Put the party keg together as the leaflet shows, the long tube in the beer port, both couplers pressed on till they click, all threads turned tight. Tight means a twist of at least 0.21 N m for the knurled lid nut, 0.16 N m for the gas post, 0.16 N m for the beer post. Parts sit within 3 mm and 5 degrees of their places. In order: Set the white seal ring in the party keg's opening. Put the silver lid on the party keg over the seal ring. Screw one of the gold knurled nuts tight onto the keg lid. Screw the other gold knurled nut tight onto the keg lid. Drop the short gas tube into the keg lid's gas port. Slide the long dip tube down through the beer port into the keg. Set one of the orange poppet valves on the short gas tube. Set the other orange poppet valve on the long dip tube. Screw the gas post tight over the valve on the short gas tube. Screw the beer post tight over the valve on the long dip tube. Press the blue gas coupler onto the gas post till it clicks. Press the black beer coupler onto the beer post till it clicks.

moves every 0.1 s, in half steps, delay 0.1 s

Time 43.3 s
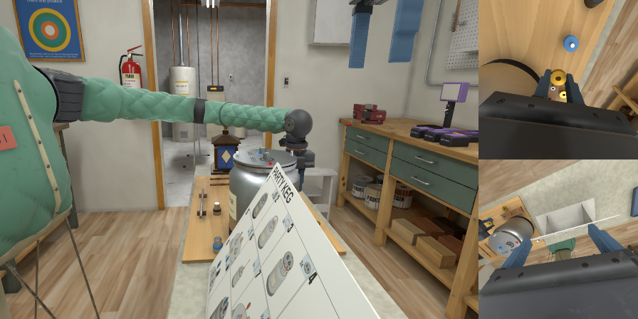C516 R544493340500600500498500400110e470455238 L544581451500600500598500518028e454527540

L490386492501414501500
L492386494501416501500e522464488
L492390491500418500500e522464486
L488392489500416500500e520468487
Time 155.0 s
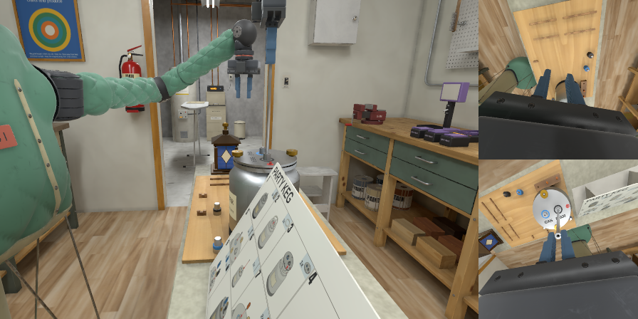C516 R518489412500600500498500400012e484439289 L504513502500600500596500472030e406506565

R497522497
R497532497
R497544497
R497556497
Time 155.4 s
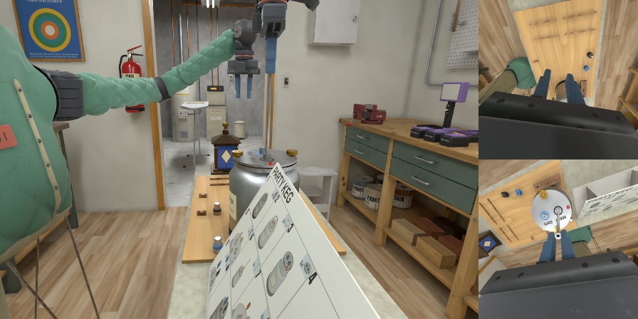C516 R518495412500600500498500400012e485442289 L504513502500600499596500472030e406506565

R497564497e518532511
R497568497e518532511
R496570498e521536511
R497568497
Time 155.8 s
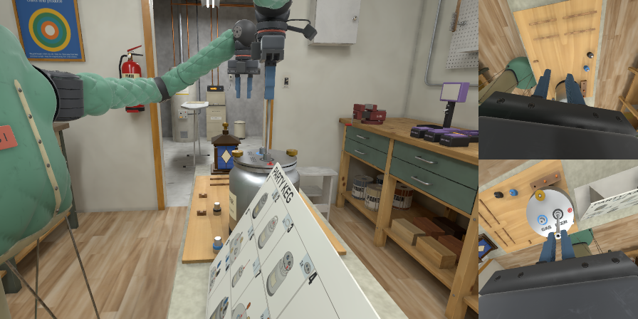C516 R518510412500600500498500400012e488447288 L504513502500600499596500472030e406507565

R497570497
R497566497
R497564497e518536514
R497558497e515530514
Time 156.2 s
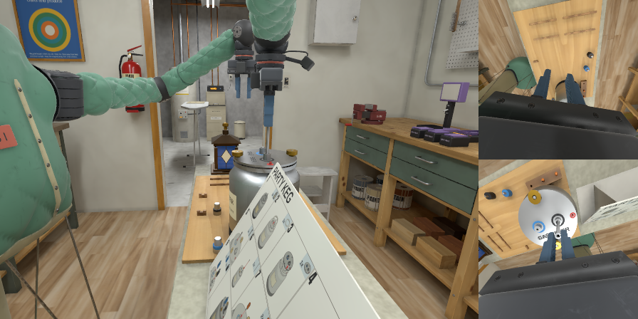C516 R518526412500600500498500400012e492455288 L504513502500600500596500472030e406506565

R496550498
R497538497
R497530497
R497526497
